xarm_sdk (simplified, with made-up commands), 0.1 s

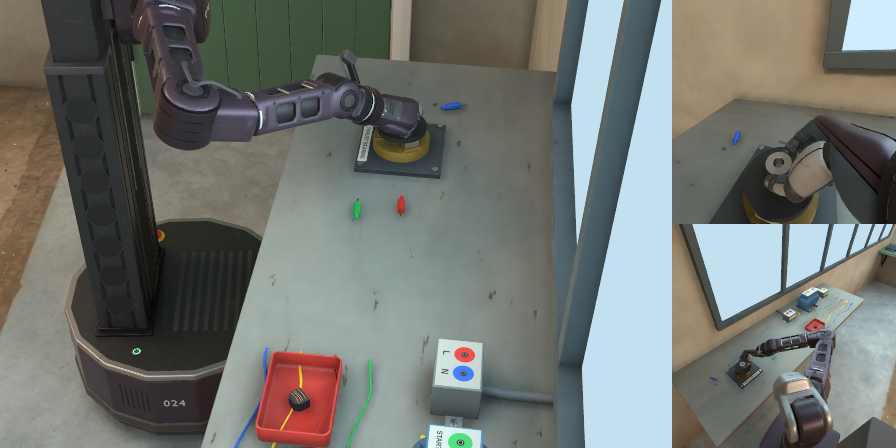R 468 -227 74, 12 67 -73, 98 -18 0, 14, tips 14 21 104, 12 57 105, 5 38 53, -9 36 47, -18 35 43. Base. Camera 322 -1759 1148, 1 76 -65, 100 -2 -1
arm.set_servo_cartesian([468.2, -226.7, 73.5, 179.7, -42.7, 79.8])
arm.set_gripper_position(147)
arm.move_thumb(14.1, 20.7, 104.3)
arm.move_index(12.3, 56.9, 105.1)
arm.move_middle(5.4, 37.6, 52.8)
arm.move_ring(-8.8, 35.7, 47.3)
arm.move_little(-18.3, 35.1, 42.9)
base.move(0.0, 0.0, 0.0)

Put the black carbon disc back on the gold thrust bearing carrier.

arm.set_servo_cartesian([467.7, -226.8, 72.5, 180.0, -42.7, 79.7])
arm.set_gripper_position(176)
arm.move_thumb(14.1, 17.6, 104.3)
arm.move_index(12.2, 60.0, 105.2)
arm.move_ring(-8.9, 35.9, 47.3)
arm.move_little(-17.8, 34.7, 42.8)
base.move(0.0, -0.2, 0.0)
